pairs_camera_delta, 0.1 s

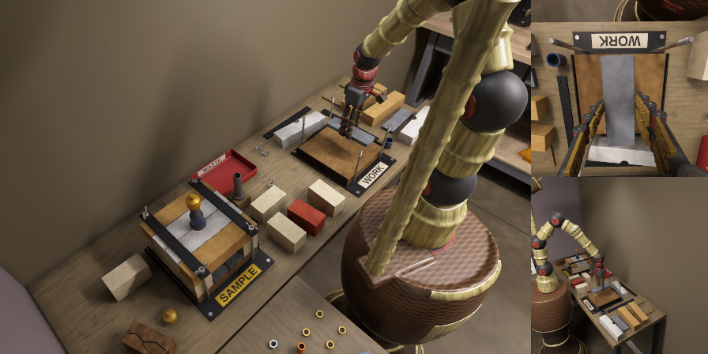R 300 -172 1284, -1 68 74, -67 54 -51, 53. Base. Camera 981, 0 -67 -74

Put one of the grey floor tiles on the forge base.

position x=+20 y=+18 z=+32 rotation rx=+0.4 ry=+1.4 rz=+0.8 grip=-12
